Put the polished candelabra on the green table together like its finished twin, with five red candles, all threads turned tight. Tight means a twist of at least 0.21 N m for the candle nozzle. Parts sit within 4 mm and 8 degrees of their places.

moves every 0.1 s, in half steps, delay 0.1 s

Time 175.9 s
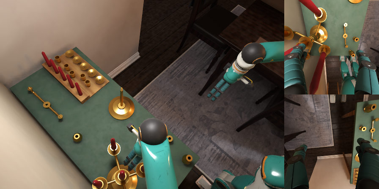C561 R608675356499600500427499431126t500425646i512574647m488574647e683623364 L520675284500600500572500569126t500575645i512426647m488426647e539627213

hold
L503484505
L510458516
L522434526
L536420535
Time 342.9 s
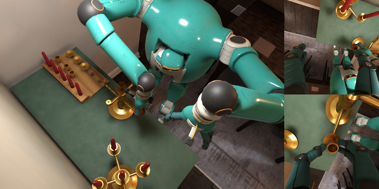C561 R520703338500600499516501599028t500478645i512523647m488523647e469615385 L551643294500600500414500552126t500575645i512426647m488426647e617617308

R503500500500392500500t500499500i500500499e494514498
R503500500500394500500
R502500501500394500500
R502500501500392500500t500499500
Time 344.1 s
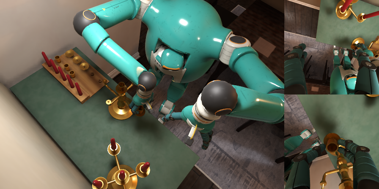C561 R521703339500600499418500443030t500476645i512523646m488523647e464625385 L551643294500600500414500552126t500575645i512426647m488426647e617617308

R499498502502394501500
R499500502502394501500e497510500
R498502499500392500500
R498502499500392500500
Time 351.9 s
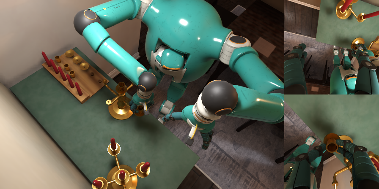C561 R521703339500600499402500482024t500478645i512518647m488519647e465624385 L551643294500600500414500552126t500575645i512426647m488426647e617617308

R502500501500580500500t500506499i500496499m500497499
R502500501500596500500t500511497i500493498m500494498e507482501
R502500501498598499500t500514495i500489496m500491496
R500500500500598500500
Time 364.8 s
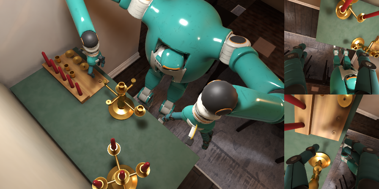C561 R458719402501600502537498593065t500458645i512541647m488541647e438624464 L551643294500600500414500552126t500575645i512426647m488426647e617617308

R439552569500490500500
R438550571500490500500
R438546571499490502500
R441542568502492501500
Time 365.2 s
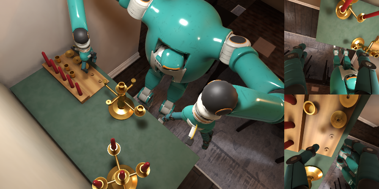C561 R444730417501600502529498596065t500458645i512541647m488541647e442627477 L551643294500600500414500552126t500575645i512426647m488426647e617617308

R452538554502494501500
R468532536
R485518518
R496506505
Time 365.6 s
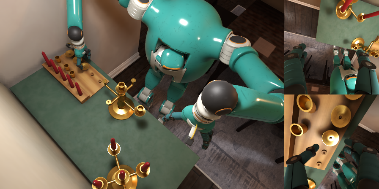C561 R436736426501600502527498596065t500458645i512541647m488541647e443628480 L551643294500600500414500552126t500575645i512426647m488426647e617617308

hold
hold
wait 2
R494514495
R488530493500498500500
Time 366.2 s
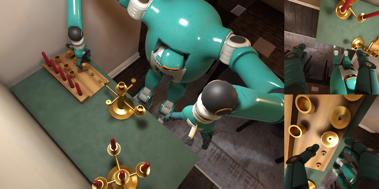C561 R436738425500600502527498596065t500458645i512541647m488541647e442628478 L551643294500600500414500552126t500575645i512426647m488426647e617617308

R490540497
R496540499
R500524500
R500508500
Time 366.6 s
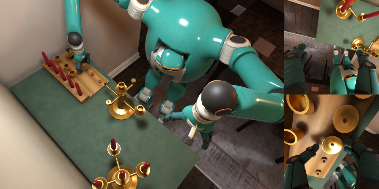C561 R435745425500600502526498597065t500458645i512541647m488541647e439630472 L551643294500600500414500552126t500575645i512426647m488426647e617617308

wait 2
Rt500504500i500496500m500496500
Rt500505500i500495500m500495500
Rt500505500i500495500m500495500
Rt500505500i500495500m500495500
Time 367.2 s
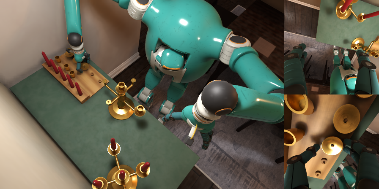C561 R435745425500600502526498597058t500462645i512537647m488537647e439630472 L551643294500600500414500552126t500575645i512426647m488426647e617617308

Rt500505500i500495500m500495500
Rt500505500i500495500m500495500
Rt500505500i500495500m500499500
Rt500502500i500498500m500498500
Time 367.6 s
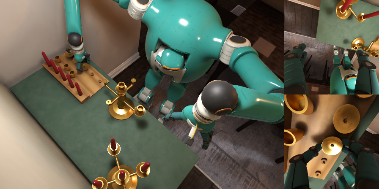C561 R435745425500600502526498597050t500466646i512533647m488534647e439630472 L551643294500600500414500552126t500575645i512426647m488426647e617617308

Rt500504499i500497499m500496499
hold
hold
R500488500
R500474500
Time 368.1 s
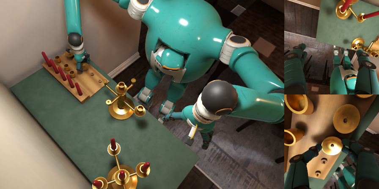C561 R435744425500600502526498597050t500467645i512533647m488533647e440630473 L551643294500600500414500552126t500575645i512426647m488426647e617617308

R501470498
R501474498
R500484500
hold
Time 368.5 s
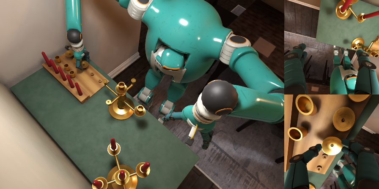C561 R435739425500600502526498597050t500466645i512533646m488533647e442628477 L551643294500600500414500552126t500575645i512426647m488426647e617617308

hold
hold
R501486498500492500500
R505470494500484500500
R516456487498474499500
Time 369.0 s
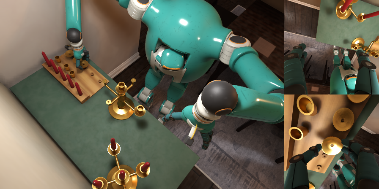C561 R435737424500600502522498597050t500466645i512533646m488533647e443628479 L551643294500600500414500552126t500575645i512426647m488426647e617617308

R526452478498468499500
R537452468501464498500
R546454460501464498500
R553456453500464500500
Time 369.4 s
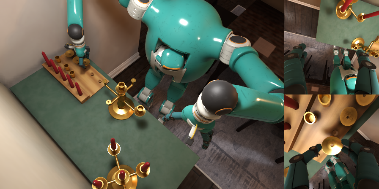C561 R440728420500600502501498600050t500466645i512533646m488533647e444627480 L551643294500600500414500552126t500575645i512426647m488426647e617617308

R556456448500464500500
R559454442500462500500
R560452441501462498500
R561450439501464498500
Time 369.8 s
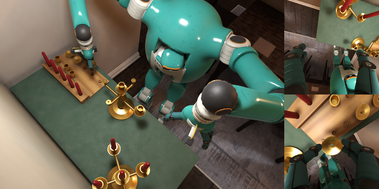C561 R454716407499600502470498595050t500466645i512533646m488533647e440625470 L551643294500600500414500552126t500575645i512426647m488426647e617617308

R563446440500464500500
R562444442500464500500
R559442445501464498500
R560440451500464497500e501472436
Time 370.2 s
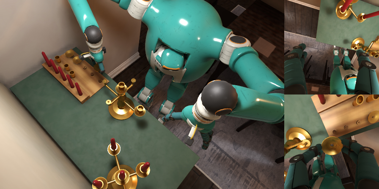C561 R468704394498600502445497583050t500466645i512533646m488533647e437622455 L551643294500600500414500552126t500575645i512426647m488426647e617617308

R559440455498464499500e507470435
R557442459500464500500e510470435
R558446465501464498500e513470441
R557450469500464500500
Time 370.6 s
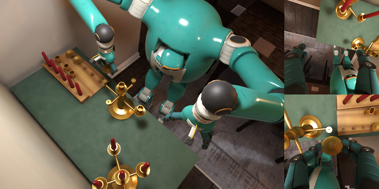C561 R481691385498600502424497565050t500466645i512533646m488533647e439615441 L551643294500600500414500552126t500575645i512426647m488426647e617617308

R555456478500464500500
R554462485501464498500
R553470490501464498500
R551482496500464500500
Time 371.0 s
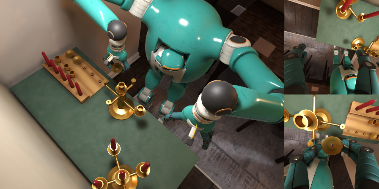C561 R492683381498600502411497545050t500466645i512533646m488533647e442611433 L551643294500600500414500552126t500575645i512426647m488426647e617617308

R548492501498464499500
R546504504500464497500e514490468
R539516507501464498500
R530528507500466500500
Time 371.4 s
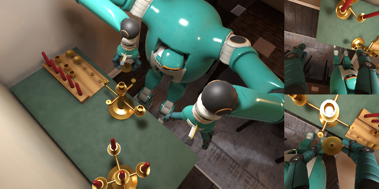C561 R504681381497600501401497515050t500466645i512533646m488533647e446608422 L551643294500600500414500552126t500575645i512426647m488426647e617617308

R522538508500468500500
R512532505500474500500
R506524502500484500500
R502512501500492500500
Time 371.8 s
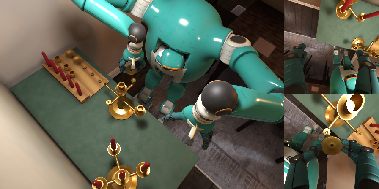C561 R508688382497600501400497493050t500466645i512533646m488533647e447611417 L551643294500600500414500552126t500575645i512426647m488426647e617617308

R500504500
hold
hold
hold
R501502496
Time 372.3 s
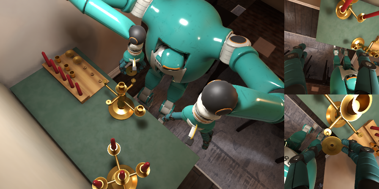C561 R508689382497600501400497491050t500466645i512533646m488533647e446612416 L551643294500600500414500552126t500575645i512426647m488426647e617617308

R504502493
R505504491
R503504490
R503504490
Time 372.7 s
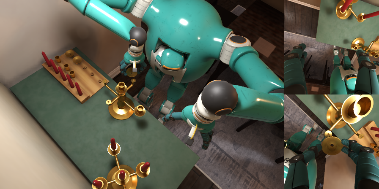C561 R509690380497600501400497491050t500466645i512533646m488533647e447612414 L551643294500600500414500552126t500575645i512426647m488426647e617617308

R505502491498500499500
R506502490
R506502490
R505504491
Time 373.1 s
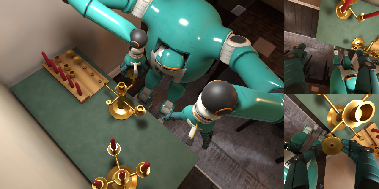C561 R510691378497600500400497491050t500466645i512533646m488533647e448613412 L551643294500600500414500552126t500575645i512426647m488426647e617617308

R503504490
R503504490
R505502491
R505502491
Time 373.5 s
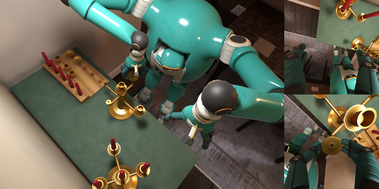C561 R511691376497600500400497491050t500466645i512533646m488533647e449614410 L551643294500600500414500552126t500575645i512426647m488426647e617617308

R504506493
R501510498e502502494
R500512500e504498495
R500510500
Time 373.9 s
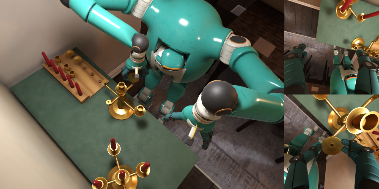C561 R512693375497600500400497491050t500466645i512533646m488533647e449614409 L551644294500600500414500552126t500575645i512426647m488426647e617617308

R500510500
R500512500
R500512500
R500510500
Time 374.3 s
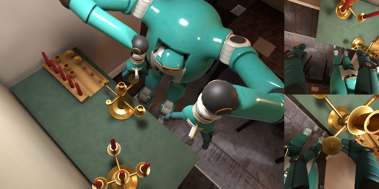C561 R512696375497600500400497491050t500466645i512533646m488533646e449615407 L551643294500600500414500552126t500575645i512426647m488426647e617617308

R500510500
R500508500
hold
hold
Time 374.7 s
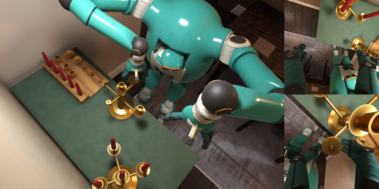C561 R512697375497600500400497491054t500464645i512534646m488535646e449616407 L551643294500600500414500552126t500575645i512426647m488426647e617617308

Rt500502500i500499500m500499500
Rt500501500i500499500
Rt500499500i500501500m500501500
Rt500497500i500503500m500503500
Rt500496500i500504500m500504500
Rt500495500i500505500m500505500
Rm500503500
hold
R500492500
R500472500500504500500
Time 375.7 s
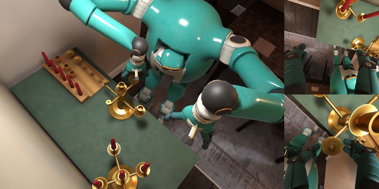C561 R512697375497600500400497491061t500460645i512538646m488538646e449616407 L551643294500600500414500552126t500575645i512426647m488426647e617617308

R490456499500510500500
R467454501500518500500
R444464508501526498500
R422482515501532498500
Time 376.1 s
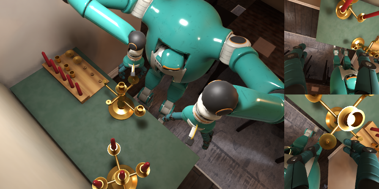C561 R505688376498600500400498504061t500460645i512539646m488539646e446612417 L551643294500600500414500552126t500575645i512426647m488426647e617617308

R410500521500536500500e468508591
R407516527500536500500
R410528529500536500500
R415540533502536501500
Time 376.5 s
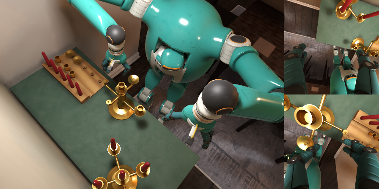C561 R485691381499600501405499531061t500460645i512539646m488539646e439616437 L551643294500600500414500552126t500575645i512426647m488426647e617617308

R419544537500534503500
R425548539499534502500
R430550540500536500500
R430554540500536500500
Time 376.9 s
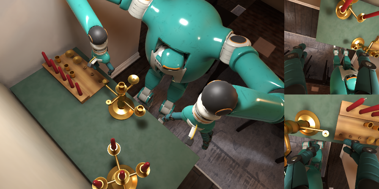C561 R468701389499600502417499556061t500460645i512539646m488539646e437622454 L551643294500600500414500552126t500575645i512426647m488426647e617617308

R430556540499534502500
R431558542499534502500
R431558539500536500500
R427558538500536500500
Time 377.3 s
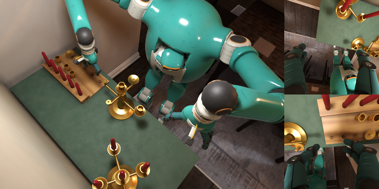C561 R452714398500600501435499576061t500460645i512539646m488539646e438626465 L551643294500600500414500552126t500575645i512426647m488426647e617617308

R425556536500534500500
R421552533499534502500
R417550527499534502500
R415546523499532502500e498508493
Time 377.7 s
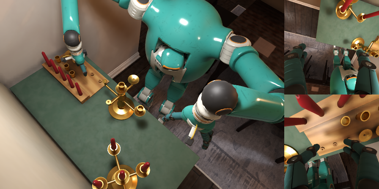C561 R435726405501600501457499590061t500460645i512539646m488539646e439629469 L551643294500600500414500552126t500575645i512426647m488426647e617617308

R425540515499530502500e494506485
R445528506499524502500
R468518504500516500500
hold
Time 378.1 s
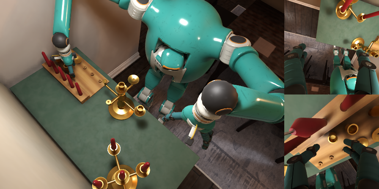C561 R422732408501600500474500596061t500460645i512539646m488539646e437630466 L551643294500600500414500552126t500575645i512426647m488426647e617617308

R497502500
hold
hold
R498512496499500502500t500505500i500495500m500495500
R495524493
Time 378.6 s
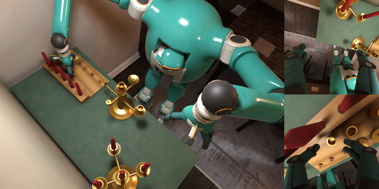C561 R422733408500600500474500597061t500460645i512538646m488538646e437631466 L551643294500600500414500552126t500575645i512426647m488426647e617617308

R494532495t500505500i500495500m500495500
R497532500t500505500i500495500m500495500
R500520500499500502500t500505500i500495500m500495500
Rt500502500i500499500m500498500
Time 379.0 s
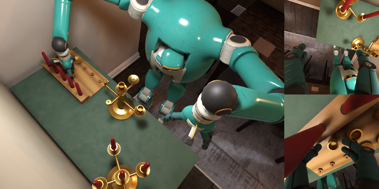C561 R421740407500600500474500597049t500467646i512532646m488532647e436633463 L551643294500600500414500552126t500575645i512426647m488426647e617617308

Rt500504499i500497499m500497499
R500500500t500502500i500499500m500499500
Rt500503500i500497500m500497500
Rt500504500i500496500m500496500
Rt500505500i500496500m500496500
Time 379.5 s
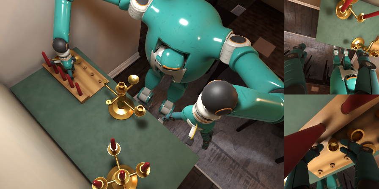C561 R421740407499600499474501597041t500471645i512529646m488529646e436633463 L551643294500600500414500552126t500575645i512426647m488426647e617617308

Rt500505500i500496500m500496500
Rt500504500i500496500m500496500
Rt500504500i500496500m500496500
Rt500504500i500496500m500496500
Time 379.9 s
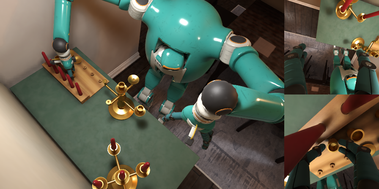C561 R421740407499600499474501597030t500477645i512524646m488524646e436633463 L551643294500600500414500552126t500575645i512426647m488426647e617617308

Rt500504500i500496500m500496500
Rt500504500i500496500m500496500
Rt500504500i500496500m500501500
Rt500502499i500499499m500498499
